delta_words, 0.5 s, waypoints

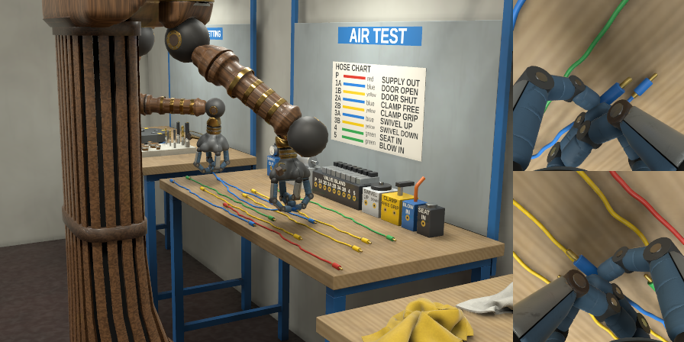R 119 583 2170, 8 98 -16, -43 18 88, 0, tips 0 35 115, 12 1 157, 0 -7 139, -13 1 157. L -186 583 2786, -8 98 16, -42 -17 89, 0, tips 0 -35 115, 11 0 157, 0 7 140, -11 0 156. Base. Camera 628, 0 20 98, 100 0 0

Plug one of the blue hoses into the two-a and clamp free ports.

R right 45 up 33 away 14 ccw 16t500499506i494499495m500494492r507500495 L right 83 up 48 near 23 cw 15t500500505i492500494m500506491r508500494 B500500500
